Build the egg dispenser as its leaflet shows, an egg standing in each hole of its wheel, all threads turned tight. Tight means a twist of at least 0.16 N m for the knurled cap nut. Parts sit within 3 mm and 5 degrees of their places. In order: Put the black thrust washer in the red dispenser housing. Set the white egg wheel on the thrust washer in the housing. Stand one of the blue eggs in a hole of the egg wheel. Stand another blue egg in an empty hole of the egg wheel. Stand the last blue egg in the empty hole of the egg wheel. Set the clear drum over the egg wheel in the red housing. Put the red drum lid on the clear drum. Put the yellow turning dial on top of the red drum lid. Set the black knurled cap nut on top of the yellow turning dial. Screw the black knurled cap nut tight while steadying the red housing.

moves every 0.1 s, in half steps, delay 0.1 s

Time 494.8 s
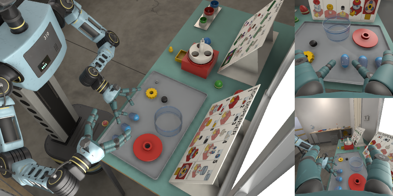C557 R458686344553507585584513447112t519434631i519566631m481566631r481434631e367716327 L464747397572559463453501411112t519592615i519407614m481471631r481529631e433736490

L506542491e482514501
L505548495e471522503
L500550498e470522507
L500548502
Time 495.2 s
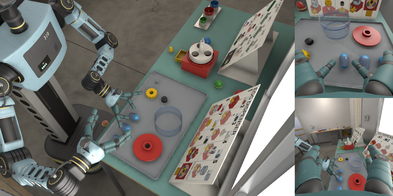C557 R458686344553507585584513447112t519434631i519566631m481566631r481434631e367716327 L465754395572559463454501411112t519592615i519407614m481471631r481529631e429739490

L498534502
hold
hold
hold
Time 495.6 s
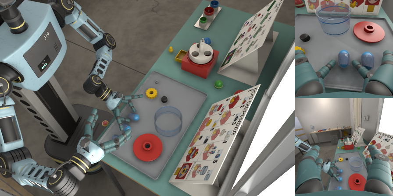C557 R458686344553507585584513447112t519434631i519566631m481566631r481434631e367716327 L464758395572559463453501411112t519592615i519407614m481471631r481529631e428740491

L499500504
hold
Lm500508500r500492500
hold
Lm500511498r500489498
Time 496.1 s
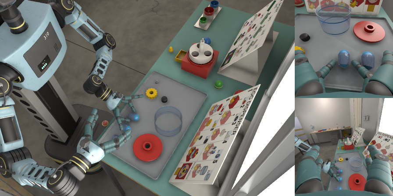C557 R458686344553507585584513447112t519434631i519566631m481566631r481434631e367716327 L465759395571559463453501412112t519592615i519407614m481474631r481526631e428740491

Lm500511498r500489498
Lm500511498r500489498
Lm500511497r500489497
Lm500512496r500488496
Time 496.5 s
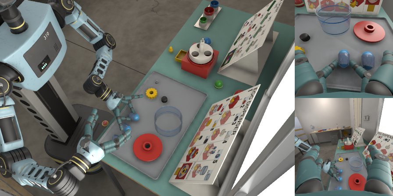C557 R458686344553507585584513447112t519434631i519566631m481566631r481434631e367716327 L465759395571559463453501411112t519592615i519407614m481481631r481520631e428740491

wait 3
L500468502
L500436502
L500398502e523482476
L500374502500502500500e531474465
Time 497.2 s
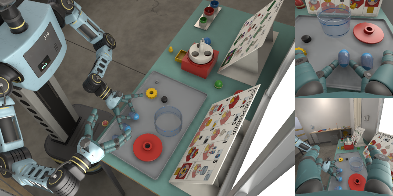C557 R458686344553507585584513447112t519434631i519566631m481566631r481434631e367716327 L465753395571559463453500412112t519592615i519407614m481481631r481520631e429739489

L505358507505506497500e539464462
L514356515513512494500e549454466
L534374535531528487500e562442497
L555398553548546480500
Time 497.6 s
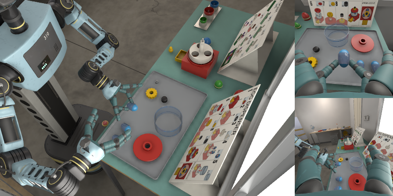C557 R458686344553507585584513447112t519434631i519566631m481566631r481434631e367716327 L466732396571560462450505414112t519592615i519407614m481481631r481520631e436733485

L573428570562560475500
L581448580568568472500
L584462584571572470500
L582468586571576470500
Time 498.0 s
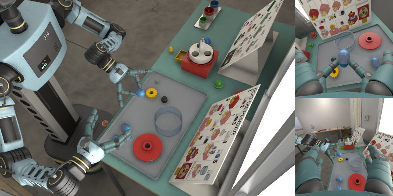C557 R458686344553507585584513447112t519434631i519566631m481566631r481434631e367716327 L476721405567563461431533435112t519592615i519407614m481481631r481520631e444725493

L581472590569576470500
L581474592567578467500e519426607
L582474594565578467500e510426603
L584474597565578467500
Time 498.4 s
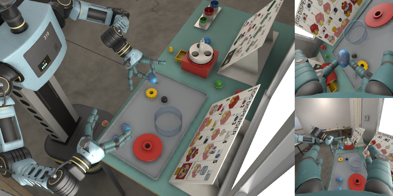C557 R458686344553507585584513447112t519434631i519566631m481566631r481434631e367716327 L489717418561567459423562485112t519592615i519407614m481481631r481520631e450714509

L584474599563580467500
L583476601563580467500
L585476603561582466500
L585478605559582466500
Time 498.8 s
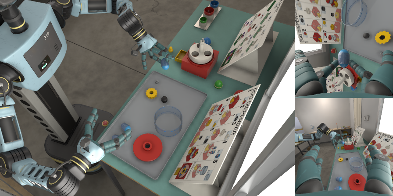C557 R458686344553507585584513447112t519434631i519566631m481566631r481434631e367716327 L504713435555572458445569546112t519592615i519407614m481481631r481520631e449701526

L588480608557584466500
L588484608557584466500
L592488608555586465500
L592492608555586465500
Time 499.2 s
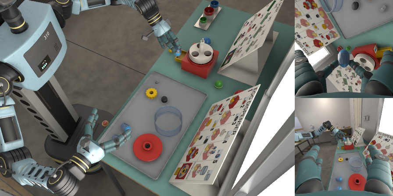C557 R458686344553507585584513447112t519434631i519566631m481566631r481434631e367716327 L516711450550576457481557580112t519592615i519407614m481481631r481520631e447697532

L594494609553588465500
L596498609553588465500
L598502607551590465500
L595514603549586466500
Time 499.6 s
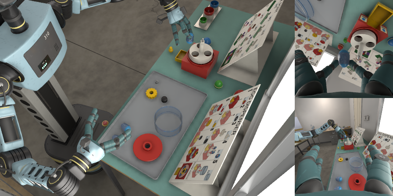C557 R458686344553507585584513447112t519434631i519566631m481566631r481434631e367716327 L533710469543580458537527589112t519592615i519407614m481481631r481520631e449692530

L576546583540572471500
L554582559530552479500
L530602536519530487500
L513602517
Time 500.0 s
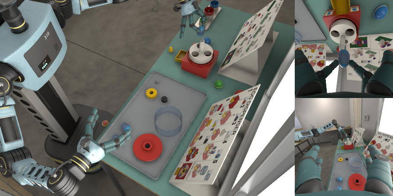C557 R458686344553507585584513447112t519434631i519566631m481566631r481434631e367716327 L545715481538582458569505573112t519592615i519407614m481481631r481520631e452691524

L503574507505506495500
hold
hold
hold
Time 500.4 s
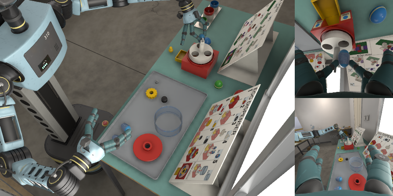C557 R458686344553507585584513447112t519434631i519566631m481566631r481434631e367716327 L547728483538583459573500568112t519592615i519407614m481481631r481520631e452695523

hold
hold
L496518499
L496536499
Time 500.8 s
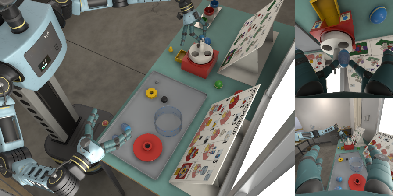C557 R458686344553507585584513447112t519434631i519566631m481566631r481434631e367716327 L547729483539583459573499568112t519592615i519407614m481481631r481520631e452696524

L496548499
L496550499
L496544499
L496536499
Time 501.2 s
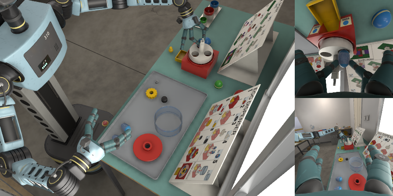C557 R458686344553507585584513447112t519434631i519566631m481566631r481434631e367716327 L547737483539583459573499568112t519592615i519407614m481481631r481520631e451699524

hold
L498512500
L498504502
Le502494498
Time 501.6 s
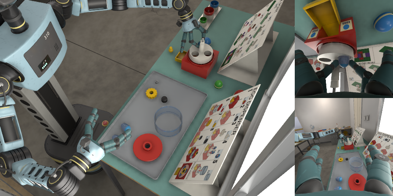C557 R458686344553507585584513447112t519434631i519566631m481566631r481434631e367716327 L547740483539583459573499568112t519592615i519407614m481481631r481520631e451700523

hold
hold
hold
hold
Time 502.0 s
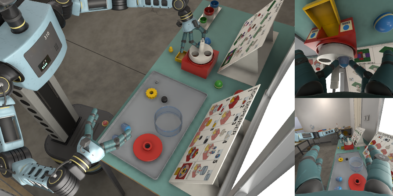C557 R458686344553507585584513447112t519434631i519566631m481566631r481434631e367716327 L547740483539583459573499568112t519592615i519407614m481481631r481520631e451699524

Lm500491500r500509500
Lm500492500r500508500
hold
Lm500492500r500508500
Lm500496500r500504500
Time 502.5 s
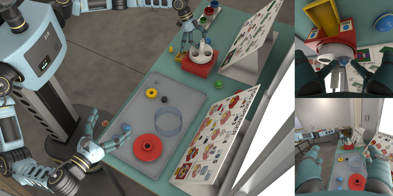C557 R458686344553507585584513447112t519434631i519566631m481566631r481434631e367716327 L547740483539583459573499568112t519592615i519407614m481474631r481527631e451699524

Lm500498500r500501500
Lm500501500
hold
hold
L498468500
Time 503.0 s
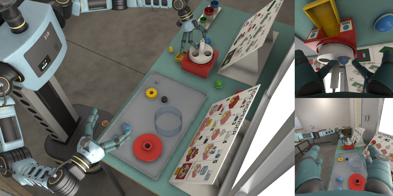C557 R458686344553507585584513447112t519434631i519566631m481566631r481434631e367716327 L547740483539583459573499568112t519592615i519407614m481471631r481529631e451699524

L498436500
L498398500
L494376497500498502500
L484368487495490505500
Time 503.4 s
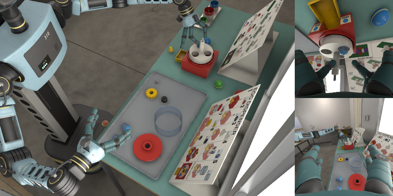C557 R458686344553507585584513447112t519434631i519566631m481566631r481434631e367716327 L547728483539583459573499568112t519592615i519407614m481472631r481529631e452695524

L469376472488480508500
L445410447479462514500
L423446423468446521500e481504539
L405476405460434527500e478512541
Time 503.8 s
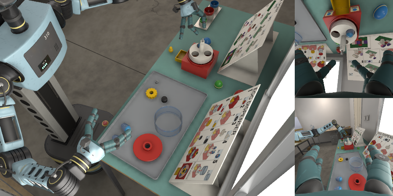C557 R458686344552507585584513447112t519434631i519566631m481566631r481434631e367716327 L540711476541582459560510579112t519592615i519407614m481472631r481529631e451691527

L399494396456428531500
L396504392453428534500
L397510388451428534500
L398514388449428533500
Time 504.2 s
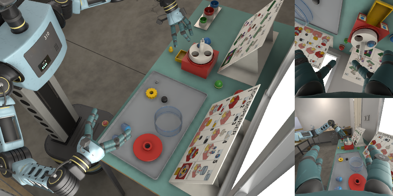C557 R458686344552507585584513447112t519434631i519566631m481566631r481434631e367716327 L525711460545578457521537590112t519592615i519407614m481472631r481529631e447694532

L398518388449428535500
L400522388449428535500
L400524388446428537500
L402524389445428537500
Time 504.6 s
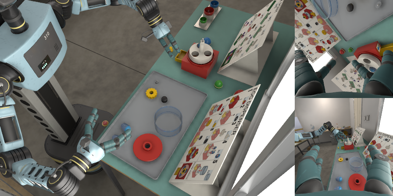C557 R458686344552507585584513447112t519434631i519566631m481566631r481434631e367716327 L510714442548575455478561576112t519592615i519407614m481472631r481529631e448699530

L404526391443428536500
L404526391443428536500
L404524391440428538500
L404524391438428539500
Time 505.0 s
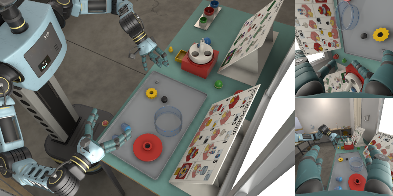C557 R458686344553507585584513447112t519434631i519566631m481566631r481434631e367716327 L495718424552571452441570539112t519592615i519407614m481472631r481529631e450707520

L404524393436428541500
L404526393436428541500e485572392
L403526395434428541500e474572387
L403526397434428541500e460572385
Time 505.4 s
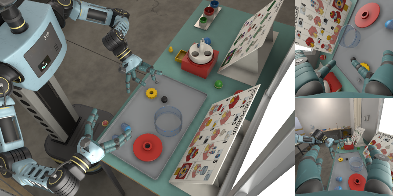C557 R458686344553507585584513447112t519434631i519566631m481566631r481434631e367716327 L480722407557566451420559488112t519592615i519407614m481472631r481529631e448719503

L400528400431430542500e446574386
L402532403431432542500e431574390
L403540407431434542500e419570400
L415562419439442536500e414566425
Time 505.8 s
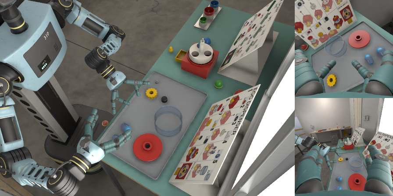C557 R458686344553507585584513447112t519434631i519566631m481566631r481434631e367716327 L467727392560562450422532446112t519592615i519407614m481472631r481528631e442728489

L428584436448454529500e416560456
L451596458464470518500e433548488
L471594480480484511500e454534508
L487568494
